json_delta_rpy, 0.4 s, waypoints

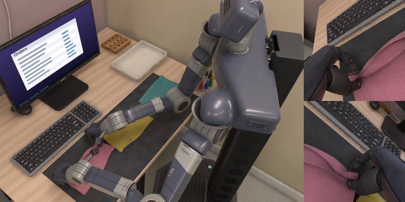R 522 89 738, 0 6 -100, 95 -32 -2, 27, tips 15 35 125, 24 56 126, 6 97 125, -10 40 66, -21 39 60. L 569 280 737, -3 -5 -100, -95 31 1, 28, tips 15 -34 124, 25 -53 126, 6 -101 125, -10 -40 66, -21 -39 59. Base. Camera 187 761 1843, 9 -66 -74, -98 -18 4

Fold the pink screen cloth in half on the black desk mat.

{"right": {"position": {"x": -2.1, "y": -0.2, "z": -3.6}, "rotation": {"roll": 0.0, "pitch": 0.7, "yaw": -0.1}, "grip": 0.10, "thumb": {"thumb_x": 0.0, "thumb_y": 9.2, "thumb_z": -0.4}, "index": {"index_x": -0.4, "index_y": -1.2, "index_z": -0.4}, "middle": {"middle_x": 0.0, "middle_y": -1.2, "middle_z": 0.0}, "ring": {"ring_x": 0.0, "ring_y": 0.1, "ring_z": -0.7}, "little": {"little_x": 0.6, "little_y": 0.2, "little_z": 0.0}}, "left": {"position": {"x": -2.7, "y": 1.2, "z": -5.2}, "rotation": {"roll": 0.2, "pitch": 0.6, "yaw": -0.1}, "grip": 0.24, "thumb": {"thumb_x": -0.1, "thumb_y": -4.0, "thumb_z": 1.0}, "index": {"index_x": -1.0, "index_y": 3.0, "index_z": -1.0}, "middle": {"middle_x": 0.0, "middle_y": 0.9, "middle_z": 0.1}, "ring": {"ring_x": 0.0, "ring_y": 0.1, "ring_z": 0.0}, "little": {"little_x": 0.6, "little_y": -0.2, "little_z": -1.0}}, "base": {"forward": -0.2, "left": 0.0, "turn_left": 0.0}}
